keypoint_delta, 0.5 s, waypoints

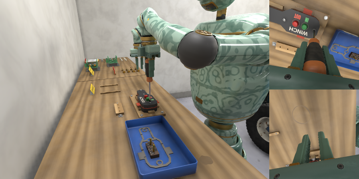R 23 227 1005, 1 100 0, 98 -1 21, 18. L 56 176 654, 0 100 0, 32 0 -95, 29. Base. Camera 375, -2 35 93, 100 5 0

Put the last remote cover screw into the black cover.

R499500500 L499500499474499529528499470 B500500500
